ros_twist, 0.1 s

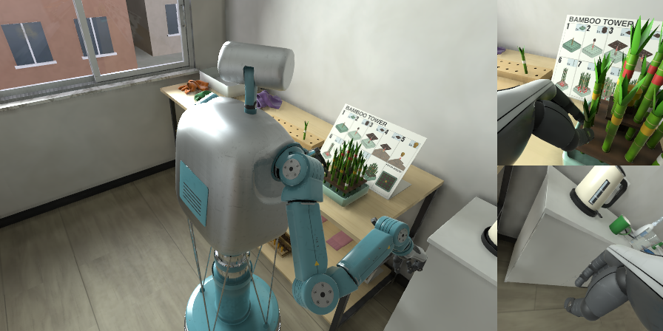R 324 -500 59, 0 0 -100, 82 -57 0, 13, tips 15 27 124, 15 67 125, 7 44 74. L 482 -18 107, 46 -54 -70, -77 -64 0, 2, tips 16 -33 124, 16 -56 125, 6 -45 63. Base. Camera -452 -688 879, 50 65 -57, 81 -59 2

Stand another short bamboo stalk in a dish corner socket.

right_twist: {linear: {x: 0.000, y: 0.000, z: 0.000}, angular: {x: 0.00, y: 0.00, z: 0.00}}
right_gripper: {position: 0.013}
right_thumb: {thumb_x: 0.000, thumb_y: 0.000, thumb_z: 0.000}
right_index: {index_x: 0.000, index_y: 0.000, index_z: 0.000}
right_middle: {middle_x: 0.000, middle_y: 0.000, middle_z: 0.000}
left_twist: {linear: {x: 0.000, y: 0.000, z: 0.000}, angular: {x: 0.00, y: 0.00, z: 0.00}}
left_gripper: {position: 0.005}
left_thumb: {thumb_x: 0.000, thumb_y: 0.012, thumb_z: 0.000}
left_index: {index_x: 0.000, index_y: -0.010, index_z: 0.000}
left_middle: {middle_x: 0.000, middle_y: 0.000, middle_z: 0.000}
cmd_vel: {linear: {x: 0.000, y: 0.000}, angular: {z: 0.00}}
